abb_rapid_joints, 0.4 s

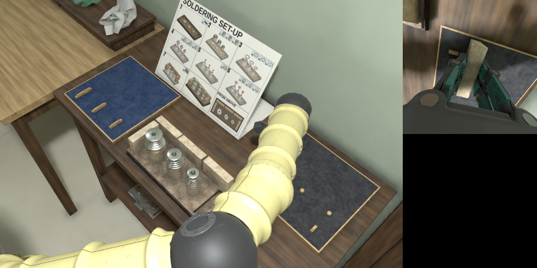R joints 135 48 24 87 -56 -66 -64, 791 -513 80, 0 0 -100, 98 -20 0, 24. Torso joints 504. Camera 199 -687 977, 49 36 -79, 60 -80 0
MoveAbsJ [135.3,47.6,24.0,86.6,-56.5,-66.2,-64.2], vmax, fine, tool0;
g_MoveTo 23.5;
Set_torso [504.4];

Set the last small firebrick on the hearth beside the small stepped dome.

MoveAbsJ [136.8,47.5,24.6,86.1,-56.0,-68.5,-64.4], vmax, fine, tool0;
g_MoveTo 12.7;
